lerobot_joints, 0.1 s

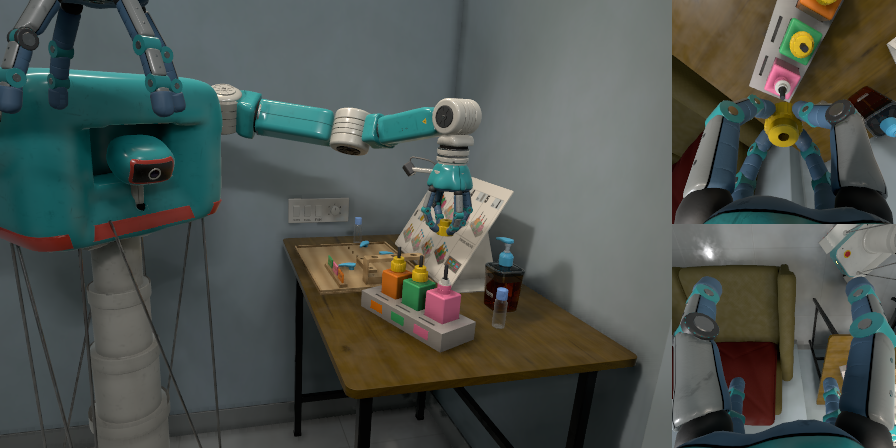R joints 111 63 -83 71 -68 106 123, 514 -320 1215, 0 0 -100, 0 100 0, 126, tips 0 -73 123, 72 0 123, 0 72 123, -72 0 123. L joints 71 43 -44 56 -109 102 159, 598 329 983, -1 -1 -100, -73 69 0, 27, tips 0 19 122, 20 0 122, 0 -21 122, -21 0 122. Torso joints 458. Base. Camera 895 -562 1222, -51 82 -26, 84 53 3
{"right_j1.pos": 110.5, "right_j2.pos": 63.4, "right_j3.pos": -82.5, "right_j4.pos": 70.9, "right_j5.pos": -67.9, "right_j6.pos": 105.9, "right_j7.pos": 122.9, "right_grip.pos": 100, "right_thumb_x.pos": 0.0, "right_thumb_y.pos": -72.6, "right_thumb_z.pos": 123.2, "right_index_x.pos": 72.4, "right_index_y.pos": 0.0, "right_index_z.pos": 123.3, "right_middle_x.pos": 0.0, "right_middle_y.pos": 72.4, "right_middle_z.pos": 123.3, "right_ring_x.pos": -72.4, "right_ring_y.pos": 0.0, "right_ring_z.pos": 123.3, "left_j1.pos": 71.5, "left_j2.pos": 42.8, "left_j3.pos": -44.5, "left_j4.pos": 56.0, "left_j5.pos": -109.5, "left_j6.pos": 102.0, "left_j7.pos": 158.6, "left_grip.pos": 21, "left_thumb_x.pos": 0.0, "left_thumb_y.pos": 19.1, "left_thumb_z.pos": 122.4, "left_index_x.pos": 19.6, "left_index_y.pos": 0.0, "left_index_z.pos": 122.1, "left_middle_x.pos": 0.0, "left_middle_y.pos": -20.9, "left_middle_z.pos": 122.2, "left_ring_x.pos": -20.5, "left_ring_y.pos": 0.0, "left_ring_z.pos": 122.3, "t1.pos": 458.0, "forward.pos": 0.0, "left.pos": 0.0, "turn_left.pos": 0.0}

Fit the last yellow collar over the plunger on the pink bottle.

{"right_j1.pos": 110.5, "right_j2.pos": 63.4, "right_j3.pos": -82.5, "right_j4.pos": 71.0, "right_j5.pos": -67.9, "right_j6.pos": 105.9, "right_j7.pos": 122.9, "right_grip.pos": 100, "right_thumb_x.pos": 0.0, "right_thumb_y.pos": -72.5, "right_thumb_z.pos": 123.2, "right_index_x.pos": 72.3, "right_index_y.pos": 0.0, "right_index_z.pos": 123.3, "right_middle_x.pos": 0.0, "right_middle_y.pos": 72.3, "right_middle_z.pos": 123.3, "right_ring_x.pos": -72.3, "right_ring_y.pos": 0.0, "right_ring_z.pos": 123.3, "left_j1.pos": 71.5, "left_j2.pos": 40.5, "left_j3.pos": -45.0, "left_j4.pos": 52.0, "left_j5.pos": -110.9, "left_j6.pos": 99.5, "left_j7.pos": 161.7, "left_grip.pos": 9, "left_thumb_x.pos": 0.0, "left_thumb_y.pos": -1.3, "left_thumb_z.pos": 110.6, "left_index_x.pos": -9.0, "left_index_y.pos": 0.0, "left_index_z.pos": 103.8, "left_middle_x.pos": 0.0, "left_middle_y.pos": 9.0, "left_middle_z.pos": 104.3, "left_ring_x.pos": 8.5, "left_ring_y.pos": 0.0, "left_ring_z.pos": 104.3, "t1.pos": 458.0, "forward.pos": -0.2, "left.pos": 0.0, "turn_left.pos": 0.0}
